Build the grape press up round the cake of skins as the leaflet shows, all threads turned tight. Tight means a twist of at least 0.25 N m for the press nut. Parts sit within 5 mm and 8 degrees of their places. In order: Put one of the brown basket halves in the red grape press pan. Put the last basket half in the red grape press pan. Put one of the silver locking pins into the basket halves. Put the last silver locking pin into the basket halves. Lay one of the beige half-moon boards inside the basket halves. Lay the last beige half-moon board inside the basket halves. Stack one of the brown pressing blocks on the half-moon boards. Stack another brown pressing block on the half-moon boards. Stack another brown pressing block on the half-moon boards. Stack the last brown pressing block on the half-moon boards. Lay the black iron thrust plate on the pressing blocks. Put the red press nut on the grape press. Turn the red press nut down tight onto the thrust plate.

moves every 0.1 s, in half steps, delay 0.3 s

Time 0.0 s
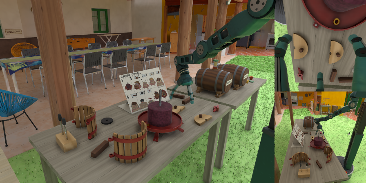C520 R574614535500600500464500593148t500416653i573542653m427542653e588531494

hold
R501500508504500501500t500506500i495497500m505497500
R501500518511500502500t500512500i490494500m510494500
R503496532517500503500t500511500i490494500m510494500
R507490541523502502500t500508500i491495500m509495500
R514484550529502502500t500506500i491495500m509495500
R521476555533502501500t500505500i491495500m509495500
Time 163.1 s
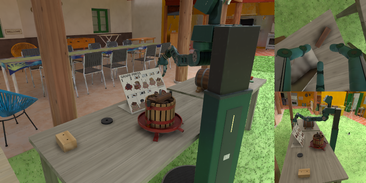C520 R556611675492600502596509474055t500464653i531518653m469518653e585566605

R500542500e500542500
R500542500e500542500
R500542500e500542500
R500542500e500542500
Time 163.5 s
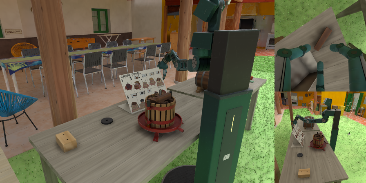C520 R556619675492600502596509474055t500464653i531518653m469518653e585575605

R500542500e500542500
R500542500e500542500
R500536500e500540500
R500530500e500538502
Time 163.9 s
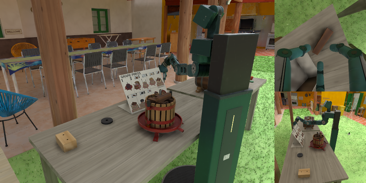C520 R556628675492600502596509474055t500464653i531518653m469518653e585584605

R500522500e500530500
R500514500e500518500
R500506500
hold
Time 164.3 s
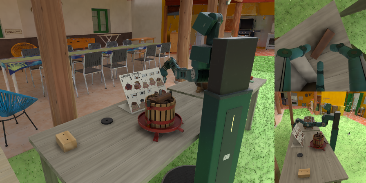C520 R556636675492600502596509474055t500464653i531518653m469518653e585592605

hold
R504514499
R510528500500502500500
R512538500
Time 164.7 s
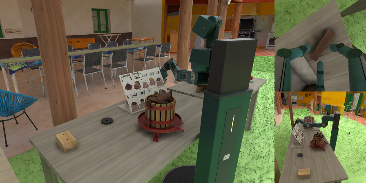C520 R556637675492600502596509474055t500464653i531518653m469518653e585594605

R508538501500502500500
R502534500
R500530500t500503500i497499500m503499500
R500520500t500505500i496497500m504497500
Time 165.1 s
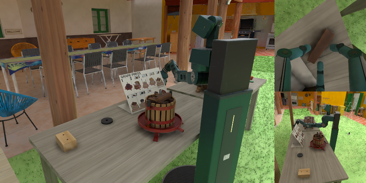C520 R557642675492600502596509473055t500464653i531518653m469518653e586597604

R500510500t500505500
Rt500505500i496497500m504497500
Rt500505500i496497500m504497500
Rt500505500i496497500m504497500
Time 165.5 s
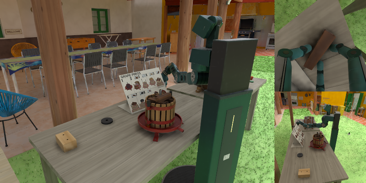C520 R558648675492600502596508473050t500467653i529517653m471517653e586599604

Rt500501500i495497500m505497500
Ri495497500m505497500
Rt500500499i495497499m506497499
Ri494497499m506497499
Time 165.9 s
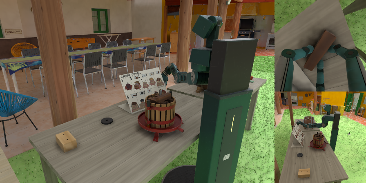C520 R558648675492600502596509473040t500472653i525514653m475514653e586599604

Ri494497499m501499499
hold
Rt500502500i495497500
Ri495497500
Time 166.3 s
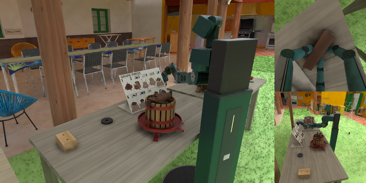C520 R558648675492600502596509473035t500470653i521512653m480512653e586599604

Rt500502499i497498499
Rt500506498i495497497m504498499
Rt500508497i494496496m506497498
Rt500507498
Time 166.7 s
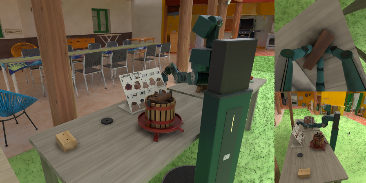C520 R558648675492600502596509473034t500469653i518510654m480512652e586599604

R500496500m503498498
R500490500e500492500
R500482500e500484500
R500474500e500474500
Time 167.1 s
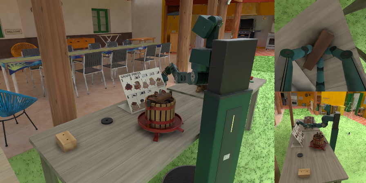C520 R558648675492600502596509473031t500469653i516509652m482510652e586599604

R500468500i496497499m502498500e500468500
R500462500i497497499m501498500e500464500
R500456500i496496498m502498499e500462500
R500452500i496496498m502498499e500462500
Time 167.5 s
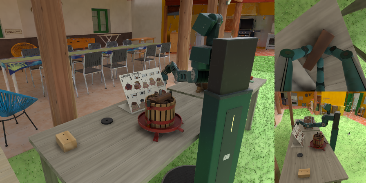C520 R558644675492600502596508473030t500469653i516509652m482510651e586596604

R500460500i496496498m502497499e500464500
R500464498i497496498m501497499e500466500
R500466498i497496498m501497499e500464498
R500458500i497496498m501497499e500460500
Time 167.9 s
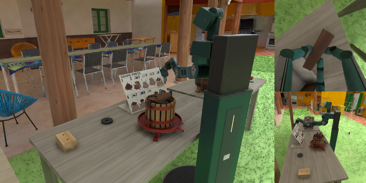C520 R557636675492600502596509473030t500469653i516509653m482510651e586588604

R500462500i497496498m501497499e500462500
R500464500i497496498m501497499e500464500
R500466500i497496498m501497499e500464498
R500464500i497495498m501497499e500462500
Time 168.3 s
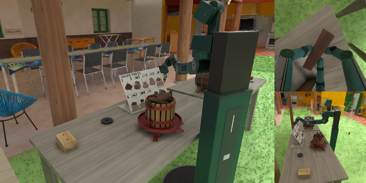C520 R557627675492600502596509473030t500469653i516509652m482510651e586581604

R500462500i497495498m501497499e500462500
R500462500i498495498m500497499e500464500
R500464500i498495499m500497500e500466500
R500466500i498495499m500497500e500466498
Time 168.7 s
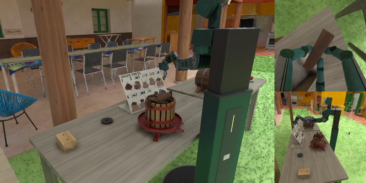C520 R557620675492600502596508473030t500469653i516509652m482510651e586573604

R500464500i498495498m501497499e500464498
R500464500i497495498m501497499e500464498
R500464498i498496498m500497499e500466498
R500462498i498496498m500497499e500462498
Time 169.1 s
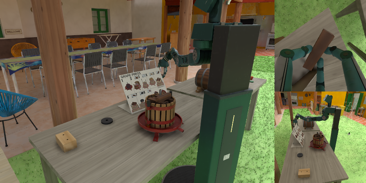C520 R557613675492600502596509473031t500469653i516510653m482511652e586566604

R500456500i498496498m500497499e500456500
R500458500i498496499m500497500e500458500
R500460500i498496499m500497500e500460500
R500460500i497496499m501497500e500460500
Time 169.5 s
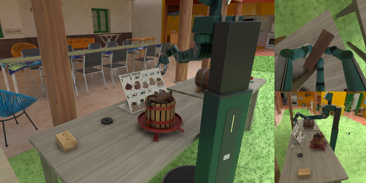C520 R557605675492600502596509473031t500469653i516510652m482511651e586559604

R500460500i497495498m501496499e500460500
R500460500i497496498m501497499e500460500
R500460500i498496498m500497499e500462500
R500460500i498496498m500497499e500464500
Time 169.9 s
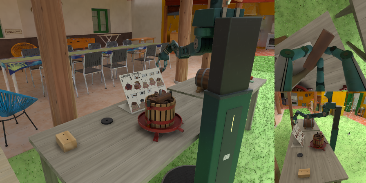C520 R557598675492600502596509473031t500469653i517510652m482511652e586550604

R500464500i498496498m500497499e500466498
R500466500i498496499m500497500e500466498
R500468500i498496499m500497500e500466498
R500464500i498496499m501496500e502464498
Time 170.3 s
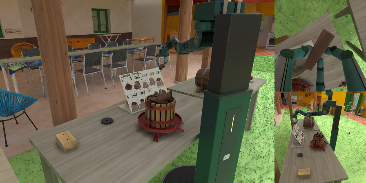C520 R557589675492600502596509473031t500469653i516510652m482511652e586542604

R500462498i497496499m501496499e500462500
R500456500i497496499m501496499e502458498
R500458500i497496499m500497499e500460500
R500464500i497496498m500497499e500464500
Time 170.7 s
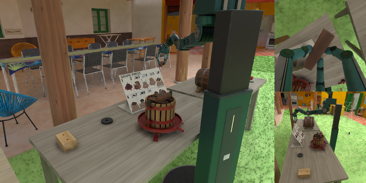C520 R557582675492600502596509473031t500469653i517510652m482510652e586535604

R500468498i497496498m500497499e500466498
R500460500i498496498m500497499e500460498
R500456500i498496498m500497499e500458500
R500458500i498496498m500497499e500460500
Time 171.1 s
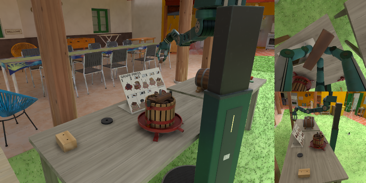C520 R557574675492600502596508473031t500469653i516509653m482511652e586527604

R500464500i498496498m500497499e500464500
R500466500i498496499m500497500e500466500
R500466500i498496499m500497500e500466498
R500464500i498496499m500497500e500464498
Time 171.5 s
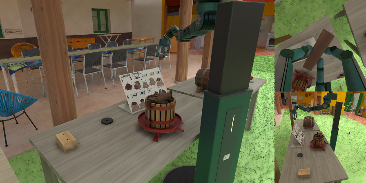C520 R557566675492600502596509473031t500469653i516510652m482511651e586519604

R500462500i497496498m501496499e500464500
R500464500i497496498m501496499e500466500
R500468498i497496498m500497499e500468498
R500470500i498496498m500497499e500464498
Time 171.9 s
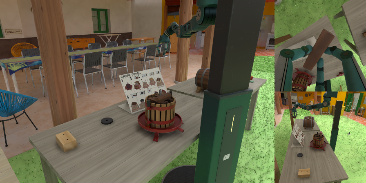C520 R557559675492600502596509473031t500469653i517510652m482511652e586512604

R500474500i498496499m500497500e500464498
R500480500i498496499m500497500e500474498
R500488500i498496499m500496500e500484498
Ri497496499m501496499
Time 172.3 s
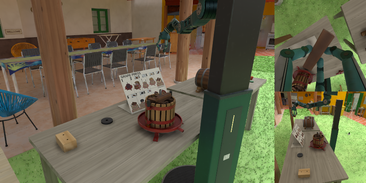C520 R557553675492600502596508473031t500469653i516510652m482511651e586505604

R500496500i497496499m501496499
Ri497496499m500496499
Ri497496498m500497499
Ri497496498m500497499
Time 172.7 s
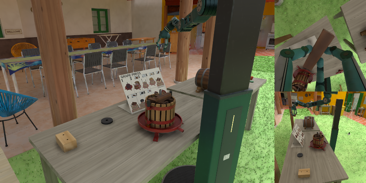C520 R557551675492600502596509473031t500469653i517510653m482510652e586501604

R502498498500502500500i498496498m500497499
R514500488500506500500i498496498m500497499
R528504471500512500500i498496498m500497499
R547510452500520498500i498496498m500497499
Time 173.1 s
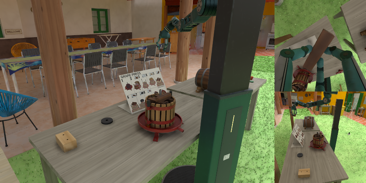C520 R558551675492600502596509473031t500469653i516509653m482511652e586501604

R559512438498528498500i498496499m500497500
R572512428498534498500i498496499m500497500
R577512423498536498500i498496499m500497500
R581514420498536498500i497496498m501496499
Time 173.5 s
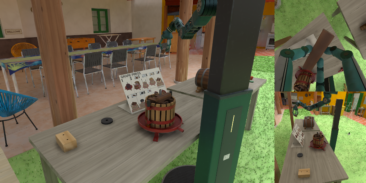C520 R564552668493600503593508463031t500469653i516510652m482511651e588514599

R581516420498536498500i497496498m500496499
R579516421498538498500i497496498m500497499
R580516418498538498500i498496499m500497500
R580514418498538498500i498496499m500497500
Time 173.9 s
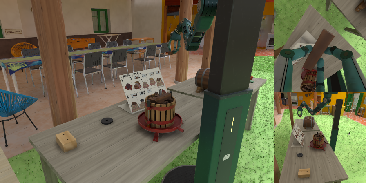C520 R580555653494600504580507441031t500469653i516509652m482511652e595533587

R581514420498538498500i498496498m500496499
R581514420498536498500i497496498m501496499
R581516420498536498500i498496498m500497499
R581516420500538498500i498496499m500497500
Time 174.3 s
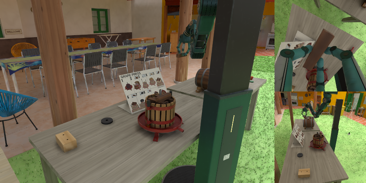C520 R596558636496600505562507422031t500469653i517510653m482511652e601545573

R581514422500538498500i498496499m500497500
R581514420500536498500i498496499m500497500
R581516420500536498500i497496499m501496499
R581516420500538500500i497496499m501496499
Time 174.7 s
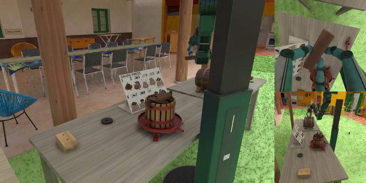C520 R612561620498600507539507408031t500469653i517510652m482511652e606553560

R581514420500538500500i497496498m500496499
R581514420500538500500i497496498m500497499
R581516420500536498500i498496498m500497499
R581516420500536498500i498496498m500497499
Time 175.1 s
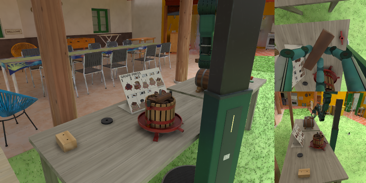C520 R629564604499600508514508401031t500469653i516509653m482510652e609557547

R581514420500536498500i498496498m500497499
R581514420500538500500i498496498m500497499
R579516423500536500500i498496499m500497500
R572516428500534500500i498496499m500497500
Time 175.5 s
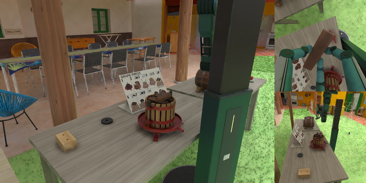C520 R645567587501600508489508401031t500469653i516509652m482511652e609560536

R565512437502530498500i498496499m500496500
R551508453502522498500i497496498m501496499
R533506468500514498500i497496498m501496499
R518502485i497496499m500497499
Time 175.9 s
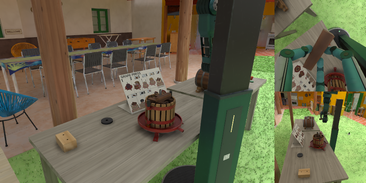C520 R660570572502600509464509407031t500469653i517510652m482511652e610561530

R505500495i498496499m500497499
Ri498496498m500497499
Ri498496498m500497499
Ri498496498m500497499
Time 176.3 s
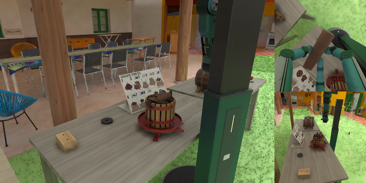C520 R666571566504600509456510411031t500469653i516510653m482511652e611561528

R500500500500502500500i498496499m500497500
Ri498496499m500497500 B497500500
Ri498496499m500496500 B489500500
Ri497496498m501496499 B477500501
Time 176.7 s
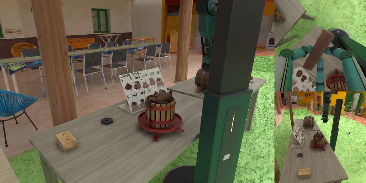C520 R666571566504600509456510411031t500469653i516510652m482511651e611561528

Ri497496498m501496499 B464500503
Ri498496498m500497499 B452499505
Ri498496498m500497499 B443499505
Ri498496499m500497500 B436499503
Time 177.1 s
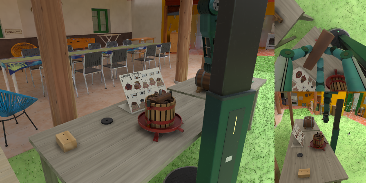C520 R669571561505600508455509411031t500469653i516509652m482510652e613561524

Ri498496499m500496499 B433499501
Ri498496499m501496499 B431499501
Ri498496499m501496499 B432499501
Ri497496499m500497500 B436499500
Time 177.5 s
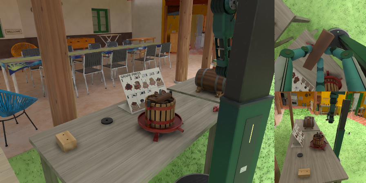C520 R678571539504600509455510411031t500469653i517510652m482511652e621561504

Ri497496499m500497500 B442499499
Ri497496498m500497499 B451500499
Ri498496498m501496499 B462500498
Ri498496498m500496499 B474500499
